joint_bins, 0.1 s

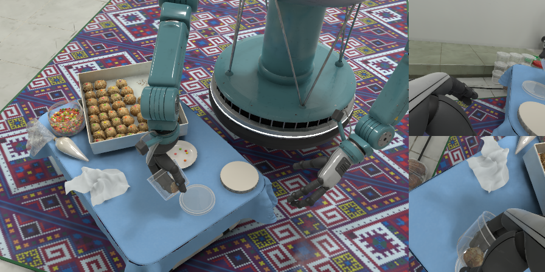R joints 39 3 -12 60 9 -70 125, 560 -172 85, 29 59 -76, -34 -68 -65, 30, tips 15 24 124, 21 69 125, 4 70 125. L joints 29 15 -51 39 3 29 74, 428 92 37, 3 -75 -66, -100 -4 0, 95, tips 15 8 124, 21 -102 125, 4 -102 126. Torso joints 24. Camera 1102 39 851, -67 -18 -72, -28 96 2

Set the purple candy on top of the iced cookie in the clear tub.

127 131 128 130 135 132 138 42 128 128 128 128 128 128 128 128 128 127 129 128 130 128 127 128 253 128 128 128 128 128 128 128 128 128 127
